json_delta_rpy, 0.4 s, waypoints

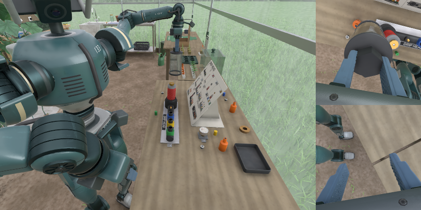R 381 -173 303, -6 42 -90, 99 16 1, 66. L 175 619 375, 1 -1 -100, 43 -90 1, 36. Base. Camera 579 -326 648, -41 72 -56, 87 49 -1

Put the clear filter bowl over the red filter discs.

{"right": {"position": {"x": 0.1, "y": -0.6, "z": 0.2}, "rotation": {"roll": 0.1, "pitch": -0.1, "yaw": -0.1}}, "left": {"position": {"x": 16.3, "y": -83.2, "z": -13.9}, "rotation": {"roll": 0.2, "pitch": 0.0, "yaw": -0.1}, "grip": 0.25}, "base": {"forward": -0.1, "left": 0.1, "turn_left": 0.0}}
